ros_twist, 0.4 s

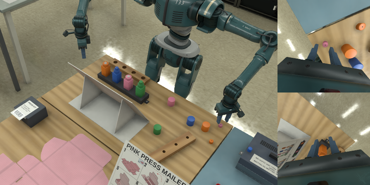R 498 -299 1012, 0 2 -100, -64 -77 -1, 33. L 303 519 894, -1 0 -100, 82 -58 0, 37. Base. Camera 1377 774 2050, -57 -43 -70, -63 77 4

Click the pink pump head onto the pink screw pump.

right_twist: {linear: {x: 0.000, y: 0.000, z: 0.000}, angular: {x: 0.00, y: 0.00, z: 0.00}}
right_gripper: {position: 0.033}
left_twist: {linear: {x: 0.002, y: 0.002, z: -0.006}, angular: {x: 0.00, y: 0.00, z: 0.00}}
left_gripper: {position: 0.037}
cmd_vel: {linear: {x: 0.000, y: 0.000}, angular: {z: 0.000}}
